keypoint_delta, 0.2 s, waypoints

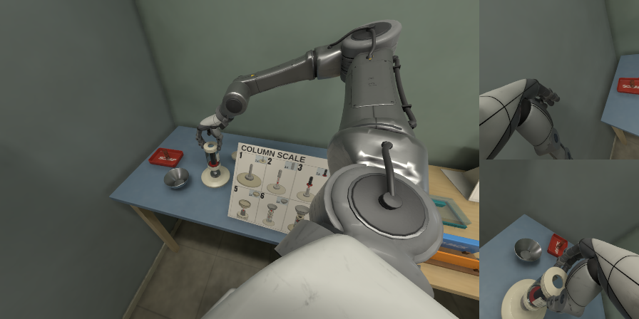R -116 413 504, 0 100 -1, -93 0 38, 49, tips 13 18 134, 27 82 136, 8 83 135, -11 46 60. L -532 139 240, 0 100 0, 64 0 -77, 104, tips 9 10 133, 25 -112 135, 6 -113 135, -11 -113 131. Base. Head -39 44. Camera 612, 0 70 72, 100 0 0

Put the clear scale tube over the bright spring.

R500540500487500505513500495t505549482i496474493m499474491r500500500 L500500499500500501500500501 B500500500 E501500
